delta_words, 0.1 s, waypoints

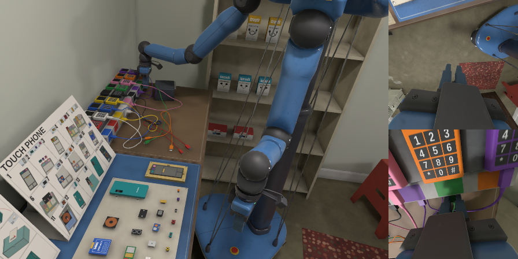R -225 749 1558, 1 100 0, 11 0 99, 15. L 187 679 543, 0 100 0, 49 0 87, 13. Base. Camera 792, 4 55 83, 100 -8 0

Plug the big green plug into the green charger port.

R left 13 away 2 tipleft 1 close 15 L left 1 tipaway 0 close 1 B500500500
